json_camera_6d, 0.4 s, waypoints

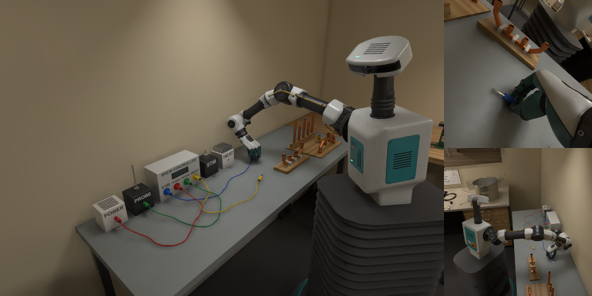R 173 57 1464, 9 90 43, 77 21 -60, 8, tips 15 33 125, 24 58 126, 6 54 125, -10 40 63, -21 39 56. Base. Camera 661, -4 -92 -40
{"arm": {"position": [0.173, 0.057, 1.464], "rotation": [0.632, -0.380, 0.675, 0.770, 0.212, -0.602], "gripper": 0.008, "thumb": [0.015, 0.033, 0.125], "index": [0.024, 0.058, 0.126], "middle": [0.006, 0.054, 0.125], "ring": [-0.010, 0.040, 0.063], "little": [-0.021, 0.039, 0.056]}, "base": [0.000, 0.000, 0.000]}

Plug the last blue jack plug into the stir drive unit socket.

{"arm": {"position": [0.172, 0.040, 1.451], "rotation": [0.535, -0.407, 0.740, 0.843, 0.203, -0.497], "gripper": 0.000, "thumb": [0.016, 0.051, 0.119], "index": [0.022, 0.050, 0.123], "middle": [0.006, 0.047, 0.122], "ring": [-0.010, 0.040, 0.059], "little": [-0.021, 0.040, 0.054]}, "base": [0.000, 0.000, 0.000]}
